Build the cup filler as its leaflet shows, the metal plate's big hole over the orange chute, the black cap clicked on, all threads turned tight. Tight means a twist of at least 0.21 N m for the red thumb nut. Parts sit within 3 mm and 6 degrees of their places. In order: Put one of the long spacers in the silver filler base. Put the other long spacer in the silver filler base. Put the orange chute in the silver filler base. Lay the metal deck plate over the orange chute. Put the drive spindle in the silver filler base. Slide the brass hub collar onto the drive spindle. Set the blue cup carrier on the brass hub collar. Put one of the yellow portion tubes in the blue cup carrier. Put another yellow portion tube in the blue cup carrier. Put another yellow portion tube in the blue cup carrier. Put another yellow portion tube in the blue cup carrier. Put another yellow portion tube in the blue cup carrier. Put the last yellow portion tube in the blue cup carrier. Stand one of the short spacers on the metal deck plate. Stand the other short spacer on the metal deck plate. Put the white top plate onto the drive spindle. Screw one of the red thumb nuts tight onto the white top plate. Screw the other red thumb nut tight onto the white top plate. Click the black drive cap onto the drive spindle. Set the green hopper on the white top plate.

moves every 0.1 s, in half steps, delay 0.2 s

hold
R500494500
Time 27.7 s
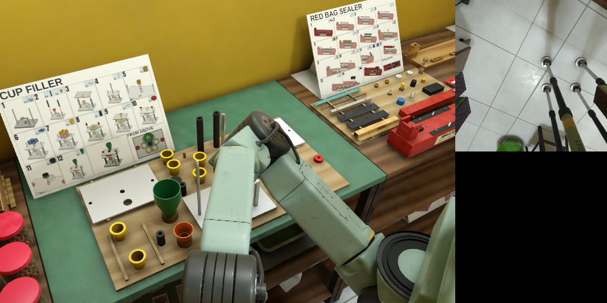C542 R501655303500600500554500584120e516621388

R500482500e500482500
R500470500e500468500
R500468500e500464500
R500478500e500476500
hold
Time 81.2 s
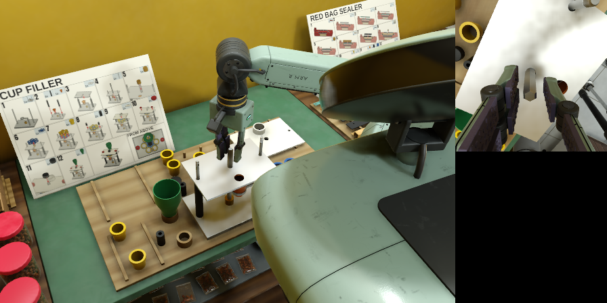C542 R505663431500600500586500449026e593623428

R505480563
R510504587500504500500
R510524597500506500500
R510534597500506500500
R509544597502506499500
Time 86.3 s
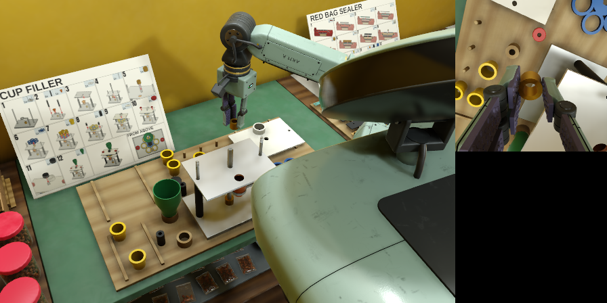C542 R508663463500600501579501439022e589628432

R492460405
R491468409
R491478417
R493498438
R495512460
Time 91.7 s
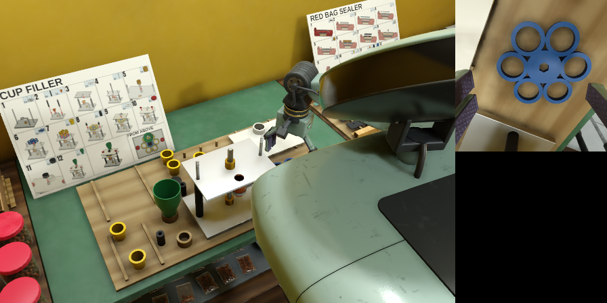C542 R547697464500600499583500444108e620645411

hold
R500500500
R500502500
R500512500
R500524500
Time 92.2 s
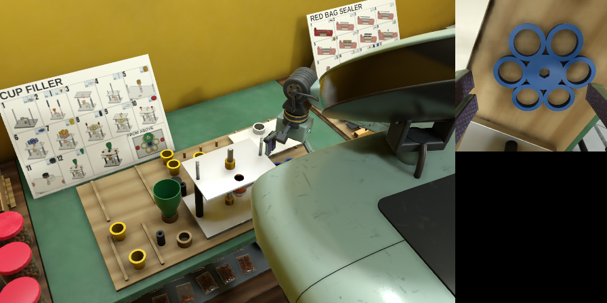C542 R548699464500600500583500444108e620646411

R500534500
R500538500
R500538500
R500538500
R500526500
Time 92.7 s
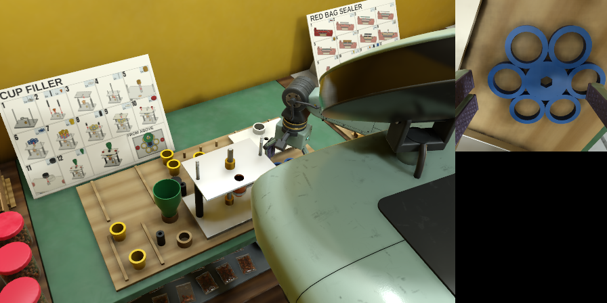C542 R548707464500600500583500444108e621649411

R500512500
R500502500
hold
R500500500500500500483
hold
hold
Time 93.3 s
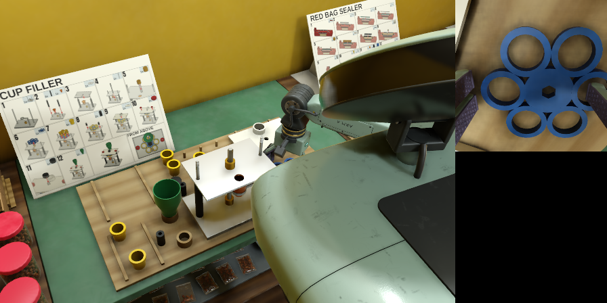C542 R548711464500600500583500444108e621652411

hold
hold
hold
hold
hold
R500478500
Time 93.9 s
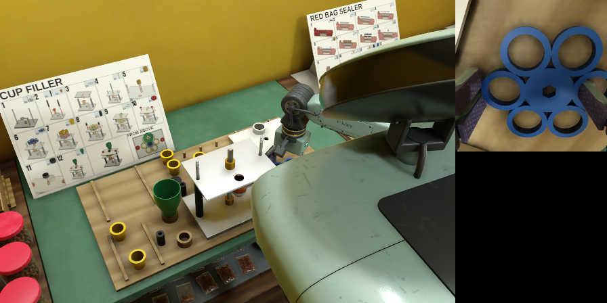C542 R548711464500600500583500444094e621652411

R500450500
R500422500
R500402500
R500392500500498500500
R500388500
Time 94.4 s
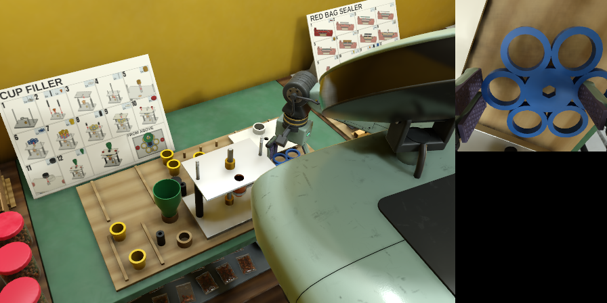C542 R548699464500600500583500444094e621647411

R495388497
R490388494499498498500
R475396486
R460402476498498501500
R442418462498498501500
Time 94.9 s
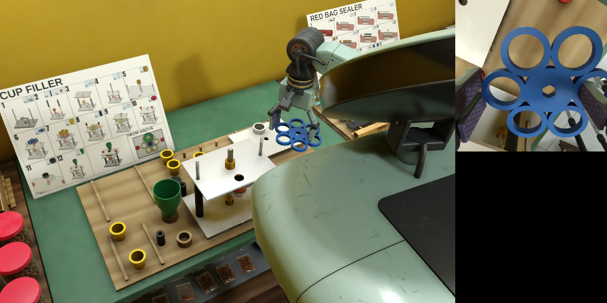C542 R546670463500600500584500446094e617632410

R426438452500498500500
R412464446500498500500
R407484441500498500500
R402498440
R404506440498498501500e447468525
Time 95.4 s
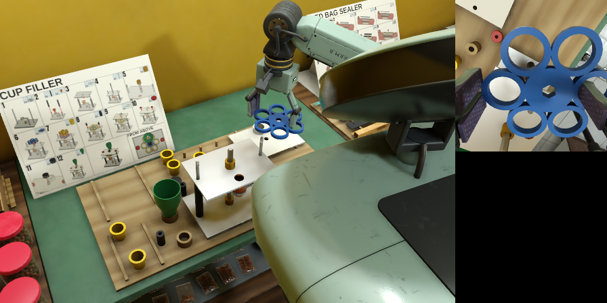C542 R531654453500600500585500447094e608620414

R409512440498498501500e444488536
R418516446e445508547
R437518461
R458520474
R479514485
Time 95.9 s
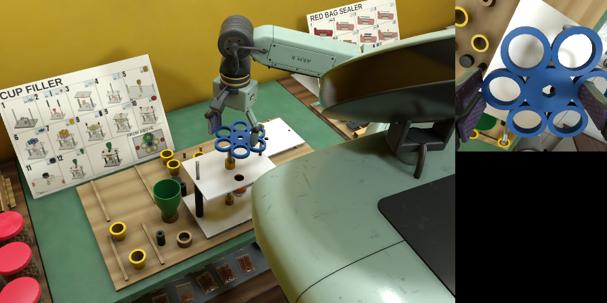C542 R507655437501600500586499448094e593615423

hold
hold
hold
R499502502501498502500
R499506502
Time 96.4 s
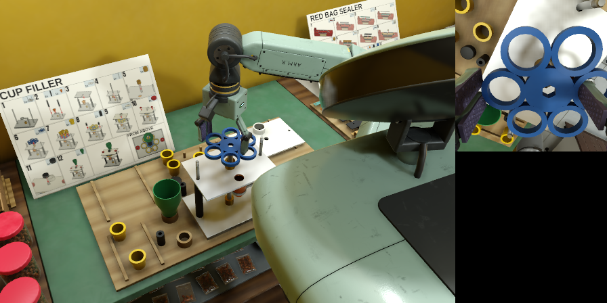C542 R502658434500600500586500448094e589615426

R501512502
R500518500
R500528500
R501534502
R501538502
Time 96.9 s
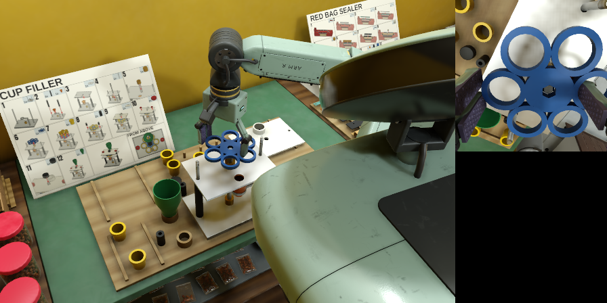C542 R501661434500600500586501449094e590617426

R501536502
R500524500
hold
R500500500
hold
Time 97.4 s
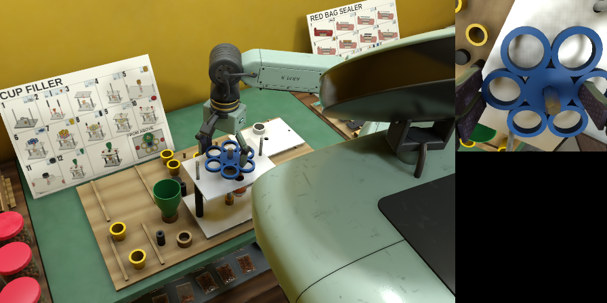C542 R501669434500600500586500449094e591620428

R500500500499500498512
hold
R500500500500500500500
hold
R500496500
R499480502
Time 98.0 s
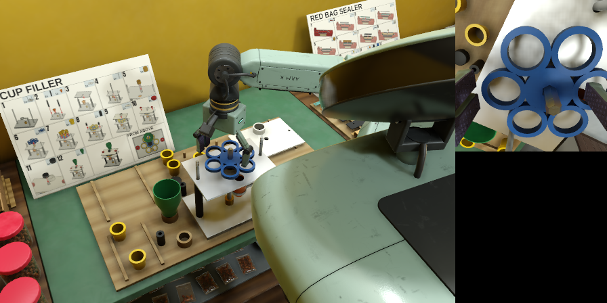C542 R501669434500600500586500449107e591620428

R497460505
R491444519500498500500
R482442538500496500460
R468460565500496500460
R459486584500494500460
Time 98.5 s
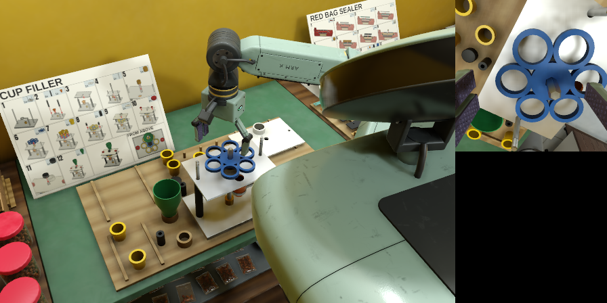C542 R500660437500600500586500450106e589618427

R457512593500494500500
R457530593502494499500
R461550584502492499500
R464568572502492501500
R473586559502492501460
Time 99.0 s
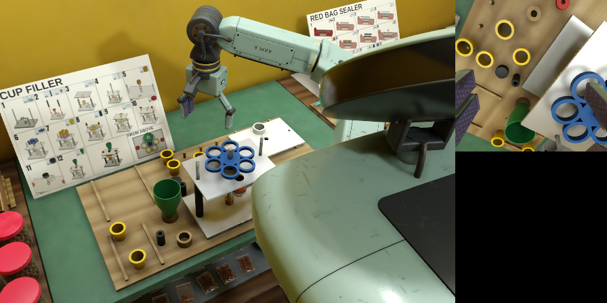C542 R490660458501600499589499454104e575619434

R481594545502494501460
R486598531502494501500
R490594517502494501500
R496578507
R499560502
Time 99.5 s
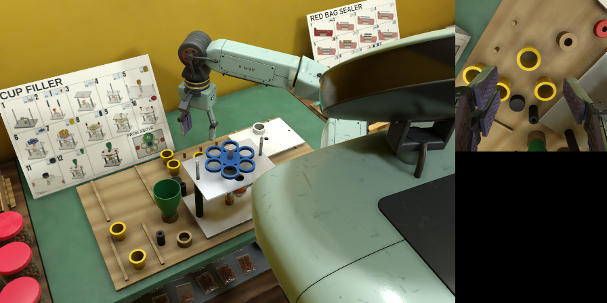C542 R484682471500600499592499460062e568631441

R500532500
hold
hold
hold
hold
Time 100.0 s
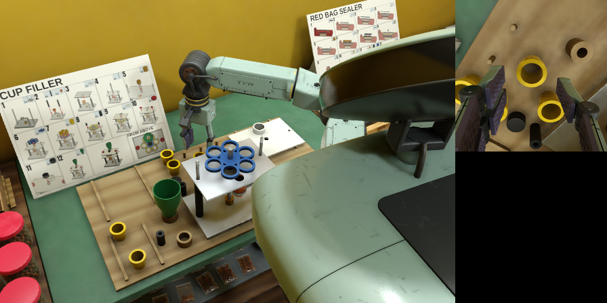C542 R484693471500600500592500461054e569637442

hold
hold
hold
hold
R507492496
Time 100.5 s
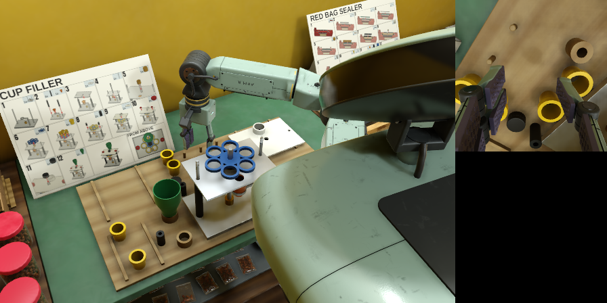C542 R484693471500600500592500461054e569637442

R515490487
R526508480
R530534475
R524552483
R510550491
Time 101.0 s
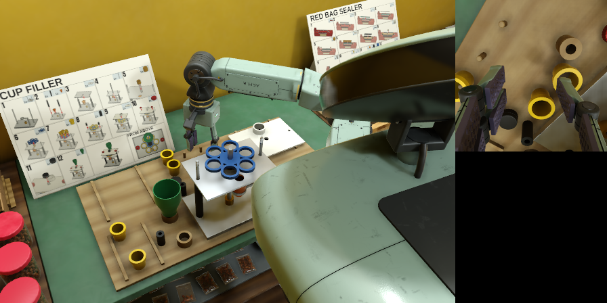C542 R487693468500600500592500461054e572637441

R501534498
R500514500
R498512501500500500480
hold
hold
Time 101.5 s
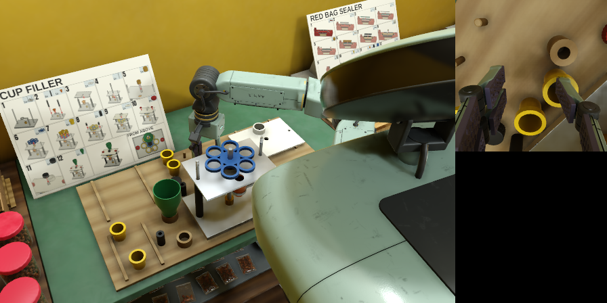C542 R490701467500600500592500461054e576640441

hold
hold
hold
hold
hold
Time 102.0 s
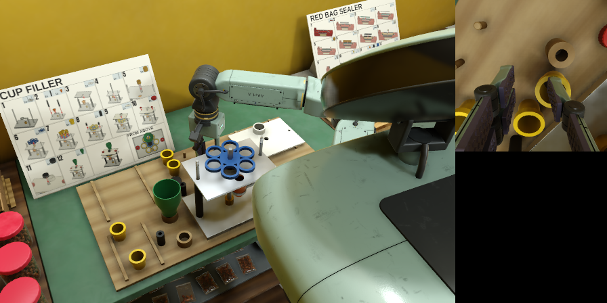C542 R490700467502600501592499461034e576640441

R495516497497500505520
hold
hold
hold
hold
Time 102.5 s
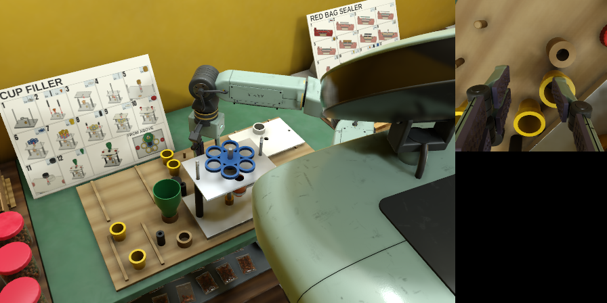C542 R490701467501600500592499461048e576640441

hold
R498508499
R498492499
R498474501501500502500
R500458500
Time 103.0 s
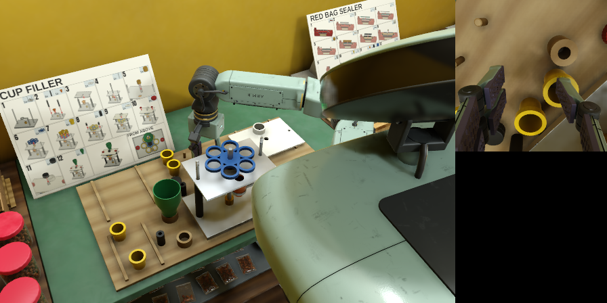C542 R490701467501600500592499461054e576640441

R500456500
R500472500
hold
hold
hold
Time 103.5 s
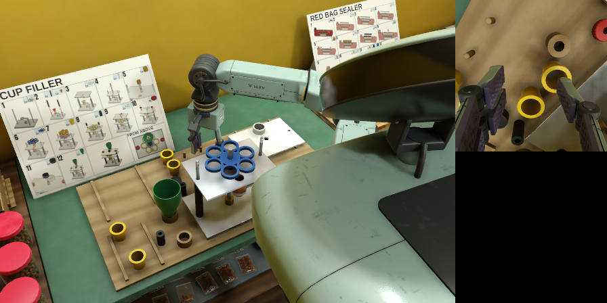C542 R490693466500600500592500461054e576636440

R505492496500504500500
R512488490500510500500
R520496484500520500500
R526514480500528500500e529490486
R526530480500530500500
R522538483500528500500
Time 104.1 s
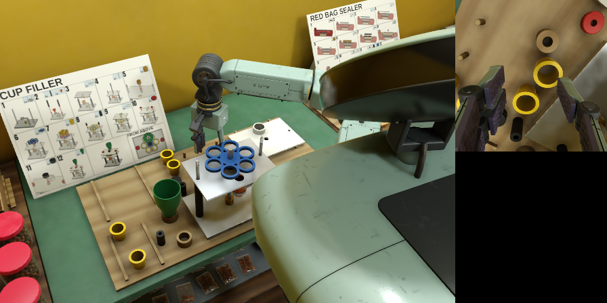C542 R492692464500600500588500452054e578635439

R514540490498518501500
R505540496
R500528500
R500514500
hold
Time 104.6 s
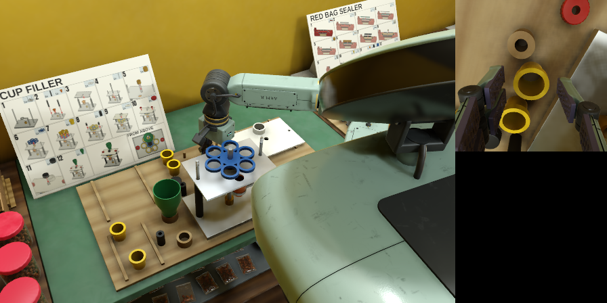C542 R496701461500600500579500438054e583637437

hold
R500500500500500500480
hold
hold
hold
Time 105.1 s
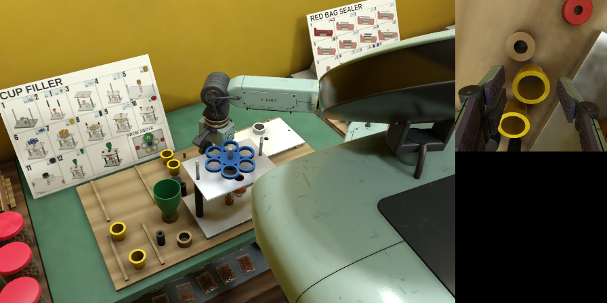C542 R496702461500600500579500439054e583638438

hold
hold
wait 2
R500480500
R500456500
R499428498
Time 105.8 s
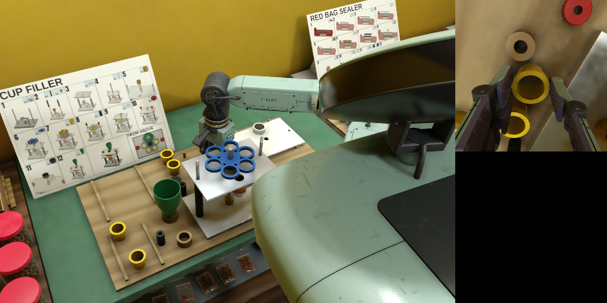C542 R496702461500600500579500439037e583638437

R499410496
R500402494
R501396489
R499394482
R499396475
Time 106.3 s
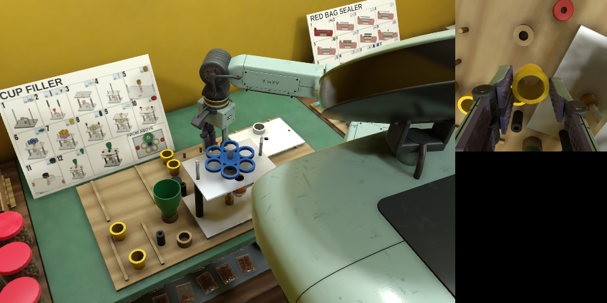C542 R496684461500600500579500439037e583629435

R499400465
R500406454
R499422438
R496436420e499476488
R497458407e499494498
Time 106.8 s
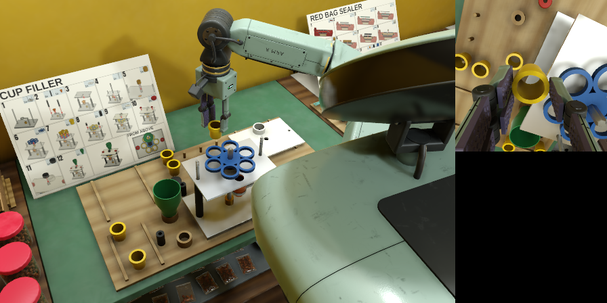C542 R496657453500600500579500439037e581617430

R496480405e503498497
R498510419
R498534440
R499546467
R499544488
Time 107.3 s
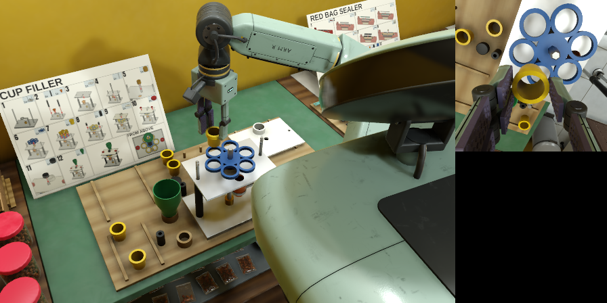C542 R496648431500600501579501439037e582613428

R499528498
R500510500
hold
hold
R500502500
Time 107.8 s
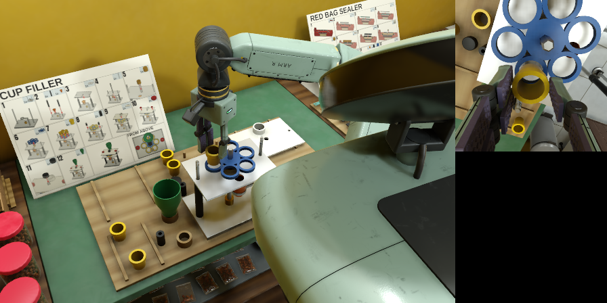C542 R496656427500600500579500439037e584616429

R500506500
R500512500
R500516500
R500522500
R500526500
R502528499
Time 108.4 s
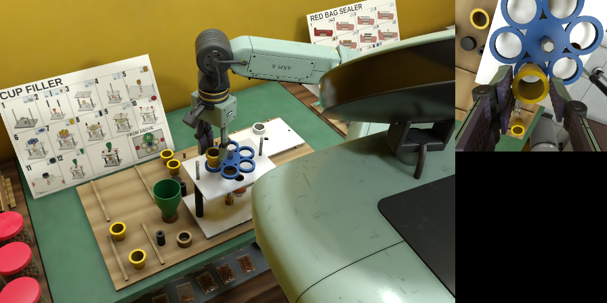C542 R496658427500600500579500439037e584617429

R502528499
R500518500
hold
hold
hold
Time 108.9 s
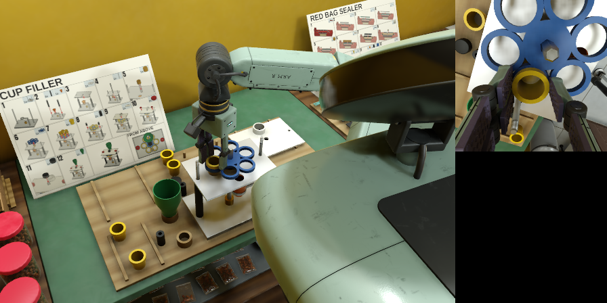C542 R496665427500600500579500439037e585619430

hold
R500500500500500500507
hold
hold
hold
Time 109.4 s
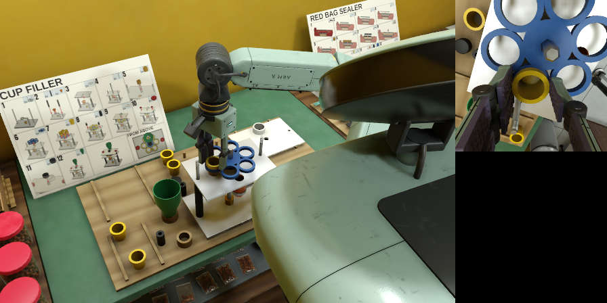C542 R496665427500600500579500439037e585619430

R500490500
R499470502
R487456514500494500500
R470460535500486500500
R452474557500472500510
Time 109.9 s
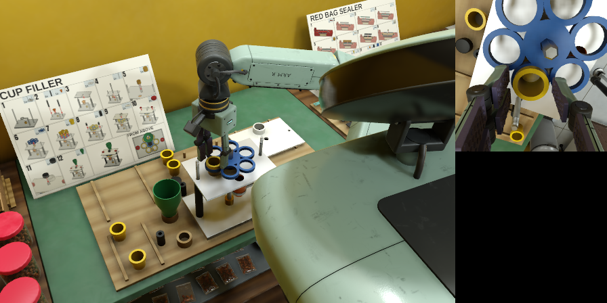C542 R496662427500600500579500439044e584618430

R439494573502458499500
R433512581502446499500
R432524583500440500500
R435538580500434500500
R439552573502432501500
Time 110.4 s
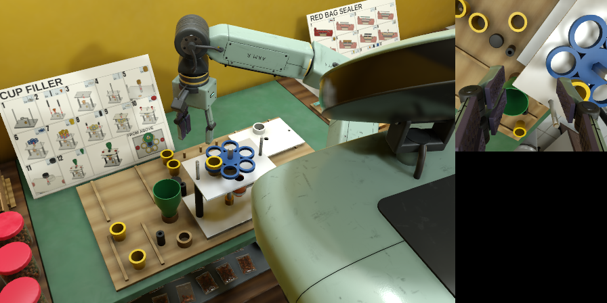C542 R483657441500600499593500464054e570621436

R447570563502432501500
R456586552502436501500e466546518
R467598538502440501500e482526509
R480600526502446501500e496528507
R489590513502462501500
